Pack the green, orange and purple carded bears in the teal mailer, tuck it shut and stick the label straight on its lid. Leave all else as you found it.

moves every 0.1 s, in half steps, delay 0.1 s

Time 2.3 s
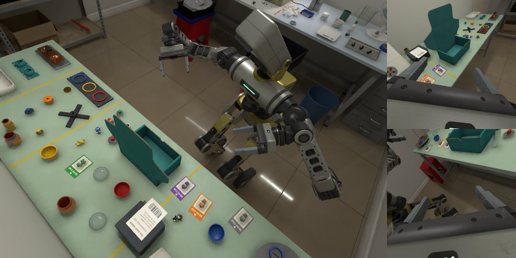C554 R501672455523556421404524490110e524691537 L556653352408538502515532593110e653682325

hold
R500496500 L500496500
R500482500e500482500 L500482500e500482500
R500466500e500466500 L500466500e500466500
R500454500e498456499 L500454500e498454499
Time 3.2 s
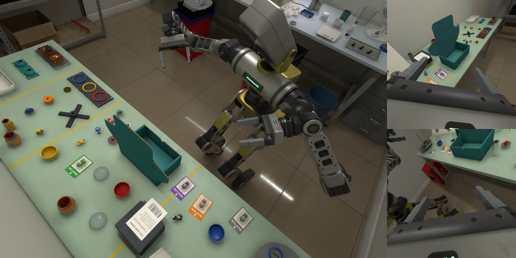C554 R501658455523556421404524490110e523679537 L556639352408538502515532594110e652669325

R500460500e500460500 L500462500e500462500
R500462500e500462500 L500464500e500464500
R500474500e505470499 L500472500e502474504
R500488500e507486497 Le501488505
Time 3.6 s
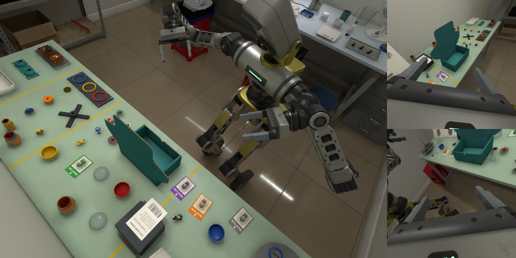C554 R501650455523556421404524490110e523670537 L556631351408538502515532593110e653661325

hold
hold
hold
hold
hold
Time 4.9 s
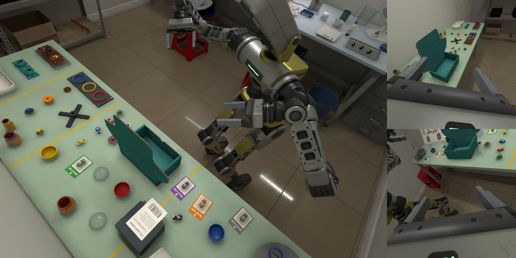C554 R505649478505556417404524510110e542669550 L538631364410538521534532588110e630659319

L500500500 B500500426
B500500427
B500500429
R500500500 B500500434
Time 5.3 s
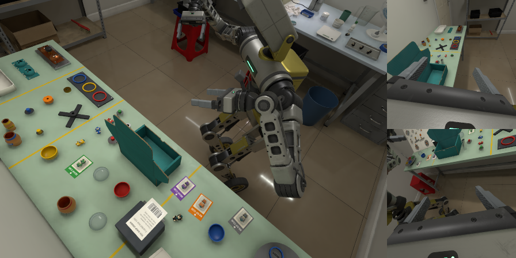C554 R515649500487556418408524532110e568669562 L521631382417538541553532578110e601659317

B499500441
B499500451
B500500461
R498500499 B500500473
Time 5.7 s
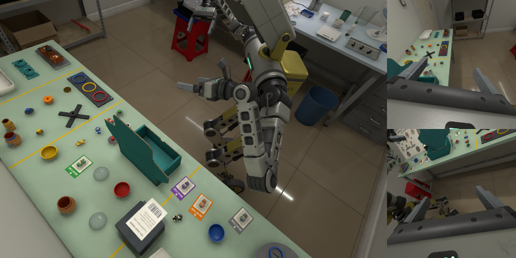C554 R526649515473556422415524547110e590669567 L512631398425538554566532568110e578659320

B500500486
R499500497 L502500497 B504500497
B515500501
B530500501
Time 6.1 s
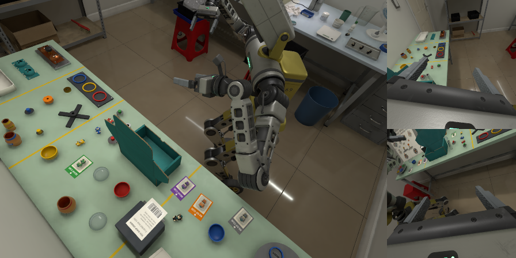C554 R528649517470556423417524550110e596669568 L510630401427538557568532566110e571659322

B544500500
B552500500
B556500500
B554500500
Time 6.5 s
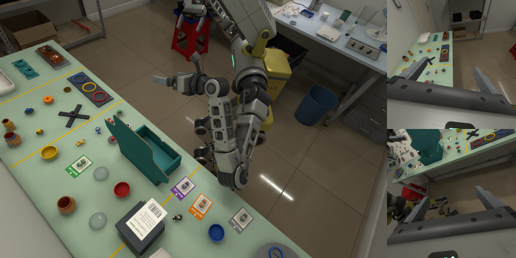C554 R508649518470556423417524550110e578669569 L489631401427538557568532566110e554660322

B547500500
B536500500
B522500500
B507500501
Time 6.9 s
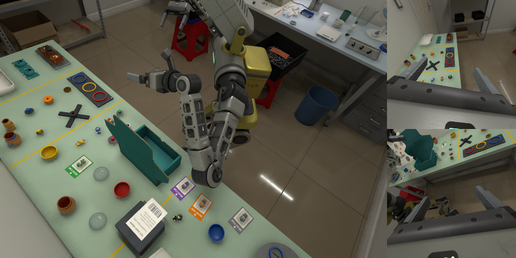C554 R488650518470556423417525550110e557668569 L470631402427538557568532566110e533660323

B499500507
B498500517
B499500529
B500500540
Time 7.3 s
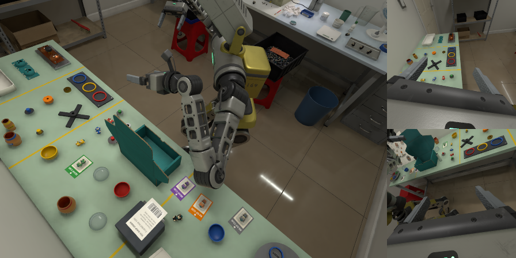C554 R485649515473556422415524547110e552668569 L471631398425538554566532568110e534660322

B500500550
R498500499 L501500498 B500500558
B500500564
B500500569
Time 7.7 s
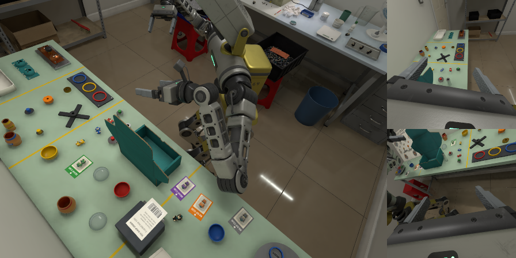C554 R475649501486556419409524533110e535668565 L481631383417538542554532578110e553660319

B500500574
B500500577
R501498498 B499500577
B499500576
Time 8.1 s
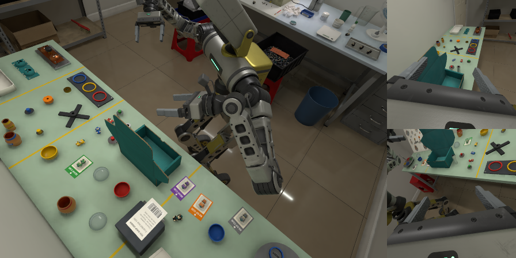C554 R465649479505556418404524511110e509668555 L497631365410538522535532588110e582660319

R500500500 B499500574
B499500570
B499500564
B500499556
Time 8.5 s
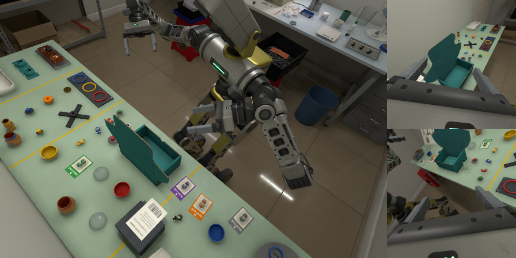C554 R461649455523556421404524489110e486668539 L517631352408538501514532594110e611660326

B500499548
R499500502 B500500539
B500501529
B500500518
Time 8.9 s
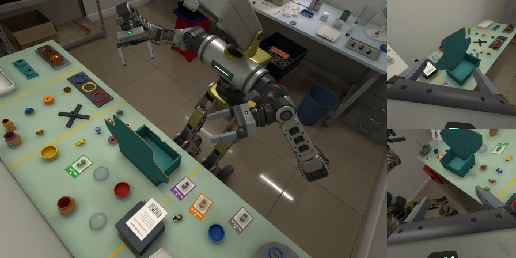C554 R461649441534556425406524476110e472668526 L531631346408538488501532595110e629660334

R499500502 L497500501
hold
hold
hold
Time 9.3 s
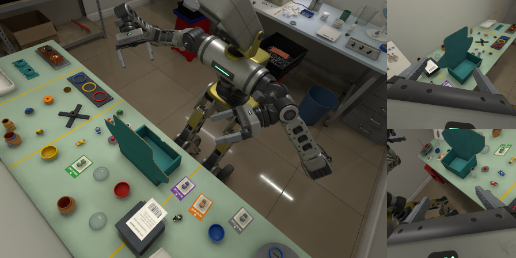C554 R461649439536556425407524474110e470668523 L533631346409538486499532595110e632660336

L491514480504490498460
L480530460510482494460
L469548447517474491460
L462564443520468491484
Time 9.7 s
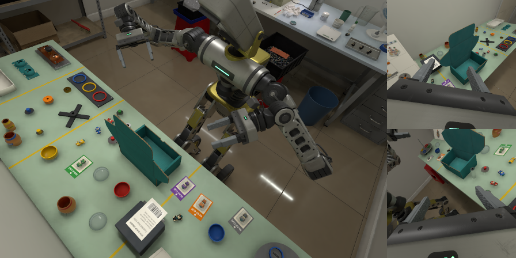C554 R461649439535556425407524474110e470668523 L530635340411542480491527596069e632659335

L463578453520464491500
L469590470519464488500
L478598487519464488500
L484600495521464489500
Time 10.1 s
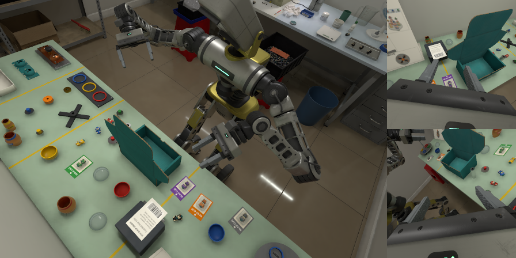C554 R461649439535556425407524474110e470668523 L522653331423553465468515593062e623664333

L492602505521464489500
L503600511521464489500
L513598517521462489500
L520592521522462487500
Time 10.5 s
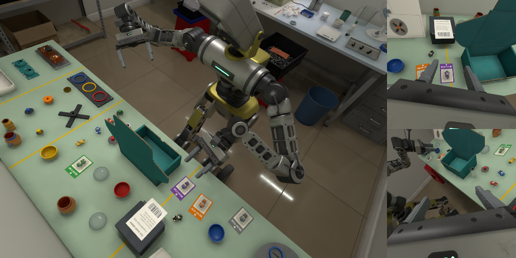C554 R461649439535556425407524474110e470668523 L521676332439565455444504583062e615674336

L516572516518470490500
L510548506511480493500
L505526503507490497500e496502502
L502508501503496499500
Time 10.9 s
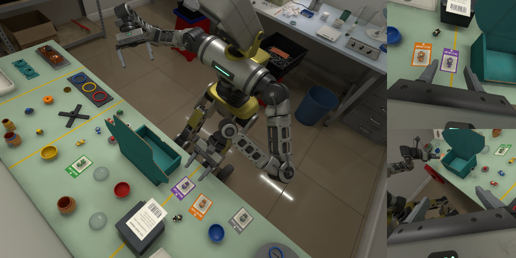C554 R461649439535556425407524474110e470668523 L524690335453574452428500570062e611682340

hold
hold
R495522485502502501460 L490520489
R491546469502506504460 L482544480
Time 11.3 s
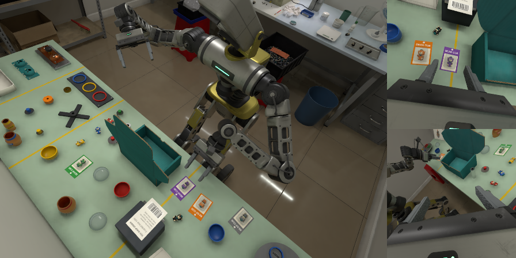C554 R460650438535556425406524474110e470668523 L524691335453574452428499569062e611682340

R484564456502508504467 L478554478499500497500
R481574447504510505500 L480552479
R476574439506512506500 L482544483
R470564433505514508500 L486536485499502502472
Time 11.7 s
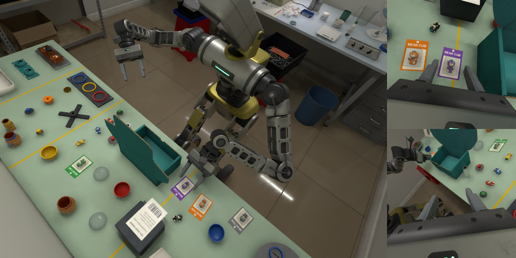C554 R457665428529560425404522481066e471670523 L520702330455575451428501569062e611684342

R462548426507518509500 L493520491
R457532423508520510500e451464464 L499504497500500500500
R450520424508520510500e454502436 L500482500
R448512423507520509500e461526417 L499462502
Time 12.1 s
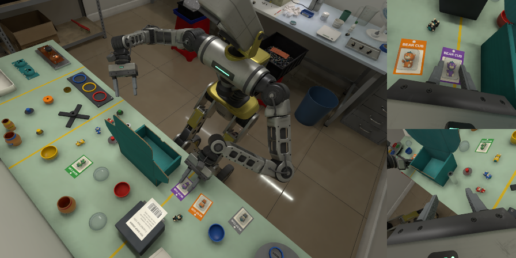C554 R448674412515566426402517494066e463664518 L518705328454574452428501569037e612685343

R448506418507520509500 L501440503
R445504416507520511500 L504422505
R443504415507518509500 L506422506e474472473
R441502416505514508500 L506434506e481462470
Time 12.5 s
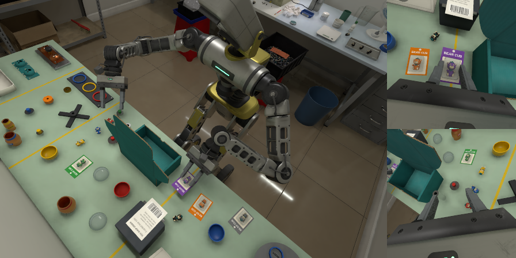C554 R437676394501570429401510509066e455669498 L519691329454574452428500569037e608682340

R438500417503512507500 L503458502e490468478
R439500419504510505500
R438500421502508504500
R436498420502508504500 L500502500
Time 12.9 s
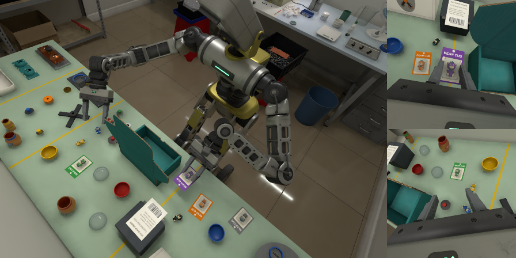C554 R424677376493572431402506517066e452669477 L519683330454574452428501569037e605676335

R440500418502508504500
R445502416502508504500
R471518423502510504500 L500500500
R508538432503510507500
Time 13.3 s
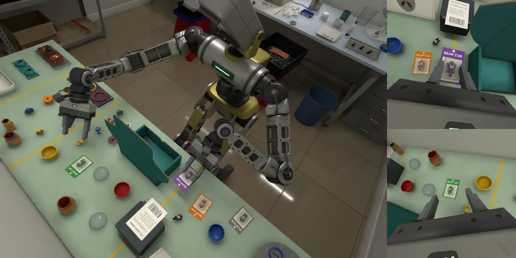C554 R411678358487574434402503522066e452662456 L519684330454574452428501569037e605676335

R522552450501508505500
R516552472501506503500
R508538491
R503516499
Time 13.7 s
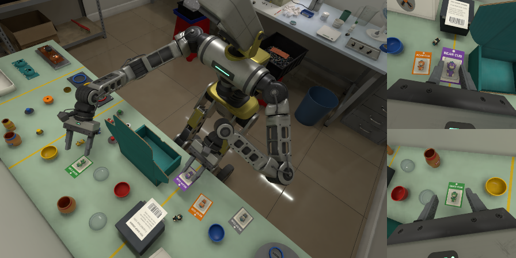C554 R415689349482574436404500527066e456664447 L519684330454574452428500569037e605676335

hold
hold
R498502499 L501496498501500498500
R497522493 L507480488506498494500e497470482
R497542489 L508466482513496489500e492442467
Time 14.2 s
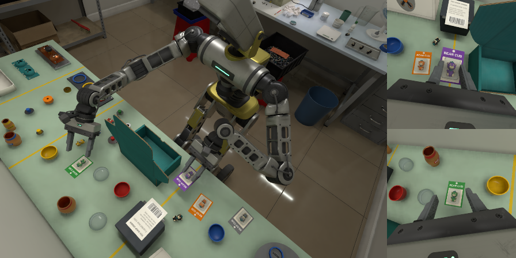C554 R415690349482574436404500527066e456665448 L520683330454575452428501569037e605676335

R498554487 L479468504517496487500e452438467
R495552488 L443476534515496486500e410442475
R494546490 L424488553512498488500e400444485
R496536491500500500472 L423496559507498492500e409446493
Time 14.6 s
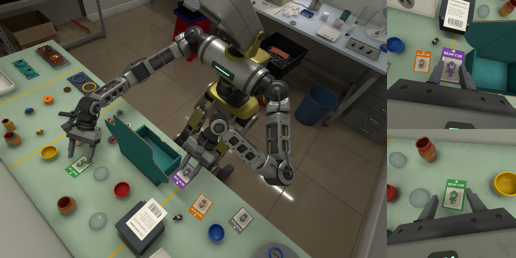C554 R414701346482574436404500527066e459667445 L514677331463583459426500567037e594663329

R501520494 L425502560506498494500e413446502
R501502498 L427508557508500495500e419450510
R499480502 L438530545507500497500e440480515
R499454502 L456554532
